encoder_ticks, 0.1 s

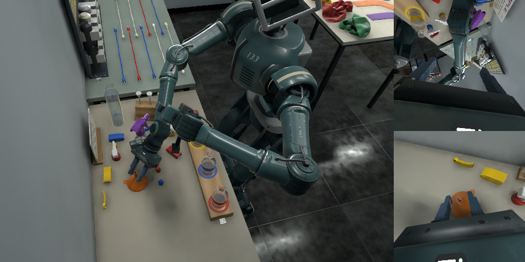R joints 78 -13 -117 52 -128 35 -114, 586 172 66, 58 34 -74, 51 -86 1, 38. L joints 102 68 -93 110 -41 60 -93, 422 152 359, 2 -81 -58, 80 -34 50, 104. Torso joints 403. Base. Camera 564 803 1087, -21 -60 -78, -96 28 4
2940,1895,713,2640,597,2451,748,38,3205,2817,996,3298,1584,2732,986,104,403,0,0,2048

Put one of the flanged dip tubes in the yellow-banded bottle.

2944,1896,714,2644,597,2453,749,38,3205,2817,996,3298,1584,2732,986,104,403,0,0,2048
